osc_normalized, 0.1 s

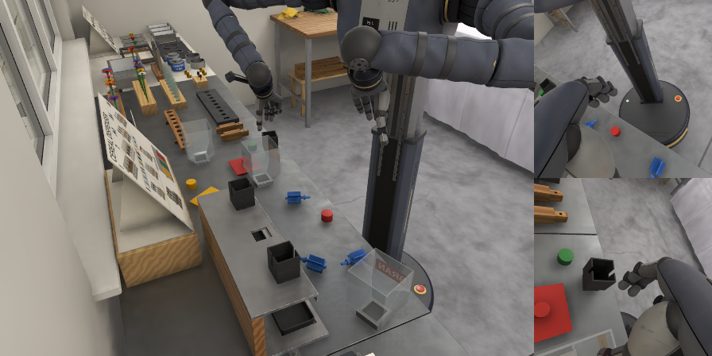R 185 -355 196, 8 -3 -100, -95 -31 -7, 72, tips 15 3 124, 23 91 125, 6 90 125, -10 40 66, -22 39 60. L 397 152 405, -2 25 -97, 89 45 9, 96, tips 15 24 117, 21 -117 117, 4 -118 119, -12 -118 115, -28 -115 94. Base. Camera 1151 461 819, -63 -54 -56, -62 78 -5

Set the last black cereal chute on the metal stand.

[-0.130, -0.089, -0.052, 0.009, 0.039, 0.170, -0.51, 0.000, 0.000, 0.000, 0.000, 0.000, 0.000, 0.000, 0.000, 0.000, 0.000, 0.000, 0.000, 0.000, 0.000, 0.000, 0.000, 0.000, 0.000, 0.000, 0.000, 0.000, -1.00, 0.000, 0.000, 0.000, 0.000, 0.000, 0.000, 0.000, 0.000, 0.000, 0.000, 0.000, 0.000, 0.000, 0.000, 0.000, 0.000, 0.000, 0.000]
